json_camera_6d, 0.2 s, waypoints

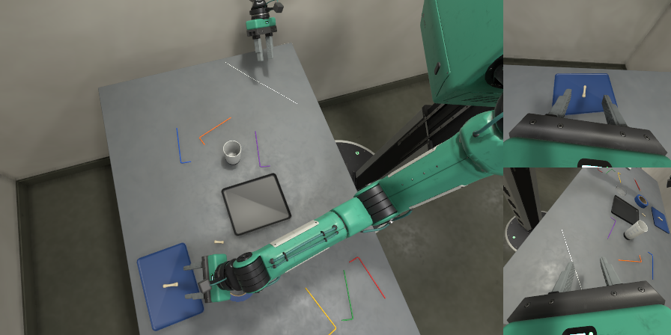R 49 -395 1095, 15 91 40, -63 40 -67, 50. L -166 308 830, -80 30 53, -13 -93 34, 60. Base. Camera 1029, 3 -34 -94
{"right": {"position": [0.049, -0.395, 1.095], "rotation": [0.761, 0.149, -0.632, -0.631, 0.397, -0.666], "gripper": 0.050}, "left": {"position": [-0.166, 0.308, 0.830], "rotation": [-0.593, -0.203, -0.779, -0.128, -0.932, 0.340], "gripper": 0.060}, "base": [0.000, 0.000, 0.000]}

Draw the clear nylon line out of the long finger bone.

{"done": true}
